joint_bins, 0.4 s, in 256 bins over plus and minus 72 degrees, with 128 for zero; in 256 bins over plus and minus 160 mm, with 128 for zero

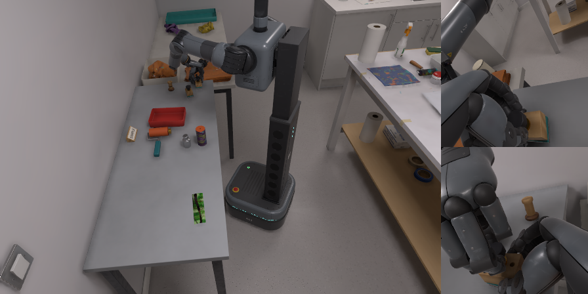R joints 25 40 -24 75 108 -71 -16, 538 -152 908, -50 65 -57, 79 61 0, 34, tips 17 16 124, 25 67 125, 6 67 124, -14 43 56. L joints 101 11 -135 60 13 48 69, 520 -140 949, 1 0 -100, 45 89 0, 24, tips 17 -24 123, 25 -65 124, 6 -66 124, -13 -42 57. Torso joints 746. Base. Camera -394 1221 1873, 36 -62 -69, -89 -45 -6

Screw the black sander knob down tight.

128 128 128 128 128 128 128 51 128 128 128 128 128 128 128 128 128 128 128 128 121 117 124 102 123 155 114 26 128 128 128 128 128 128 128 128 128 128 128 128 128 128 128 128
